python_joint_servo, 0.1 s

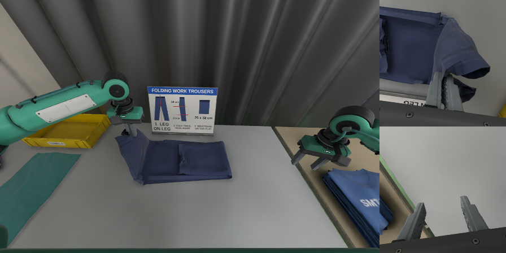R joints 96 89 -94 127 -88 92 -123, 403 -436 198, 0 0 -100, 32 95 0, 55. L joints 88 50 -77 115 92 -104 64, 517 237 250, 0 5 -100, 0 100 5, 6. Torso joints 632. Base. Head 0 42. Camera 138 -1 629, 74 0 -67, 0 -100 0
right.servo_j([1.681, 1.553, -1.632, 2.222, -1.538, 1.607, -2.146])
right.gripper.move(0.055)
left.servo_j([1.540, 0.881, -1.345, 2.008, 1.610, -1.807, 1.122])
left.gripper.move(0.006)
torso.move(0.632)
base.move(0.000, 0.000, 0.000)
head.move(-0.001, 0.733)

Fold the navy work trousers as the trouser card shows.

right.servo_j([1.679, 1.553, -1.631, 2.223, -1.538, 1.607, -2.146])
left.servo_j([1.631, 0.821, -1.409, 1.990, 1.664, -1.803, 1.182])
left.gripper.move(0.007)
